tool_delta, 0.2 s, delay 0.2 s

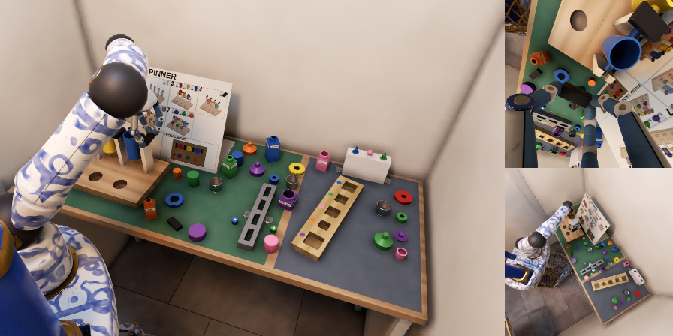R -266 645 884, 15 99 1, 29 -6 95, 31, tips 0 -52 148, 7 6 147, -7 6 147. Base. Camera 838, 3 66 75, 100 -5 0

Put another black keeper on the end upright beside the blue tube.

R527517497498494504485t500510499i498494498m503493497 B500500500
